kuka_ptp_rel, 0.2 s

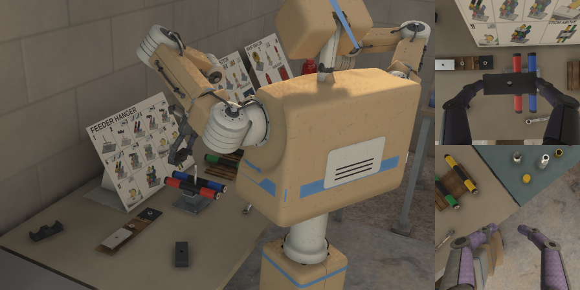R joints 130 59 -120 129 -76 -2 -103, 382 -371 241, 34 -6 -94, -18 -98 0, 35, tips 0 -26 146, 0 25 146. L joints 118 12 -119 111 -70 3 -55, 411 188 197, 26 16 -95, 50 -87 -1, 86, tips 0 55 146, 0 -47 147. Torso joints 590. Base. Camera -832 856 894, 76 -49 -43, -53 -85 4

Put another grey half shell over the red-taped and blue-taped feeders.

R: PTP_REL {A1 -0.04, A2 -0.07, A3 0.00, A4 0.01, A5 0.02, A6 -0.03, A7 0.07}
R: GRIP(34.4)
L: PTP_REL {A1 -2.02, A2 -6.95, A3 0.14, A4 -6.22, A5 0.68, A6 1.16, A7 1.34}
L: GRIP(71.1)
